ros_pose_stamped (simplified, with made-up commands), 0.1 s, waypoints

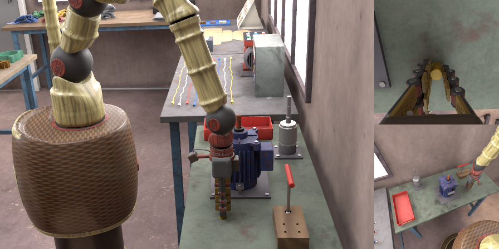R 422 -322 36, 0 1 -100, -26 -97 -1, 19. Base. Camera 153 -1464 796, 14 91 -39, 98 -18 -5
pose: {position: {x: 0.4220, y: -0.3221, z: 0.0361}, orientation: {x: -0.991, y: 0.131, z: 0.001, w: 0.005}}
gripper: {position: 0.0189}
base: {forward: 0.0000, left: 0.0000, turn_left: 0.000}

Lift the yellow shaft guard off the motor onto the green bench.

pose: {position: {x: 0.4223, y: -0.3214, z: 0.0368}, orientation: {x: -0.992, y: 0.127, z: 0.001, w: 0.002}}
gripper: {position: 0.0341}
base: {forward: 0.0006, left: 0.0004, turn_left: 0.000}
